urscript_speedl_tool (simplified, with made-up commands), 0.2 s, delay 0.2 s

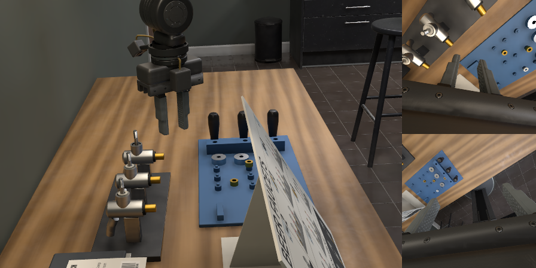R 98 41 1326, 0 100 0, 36 0 93, 110. L -69 381 922, -1 100 0, 82 1 57, 31. Camera 552, -2 40 92, 100 5 0

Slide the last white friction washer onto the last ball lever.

right: speedl(in_tool([0.000, 0.000, 0.000, 0.00, 0.00, 0.00]), a=5)
right: rq_move(0)
left: speedl(in_tool([-0.053, 0.218, 0.067, 0.00, 0.00, 0.00]), a=5)
left: rq_move(182)
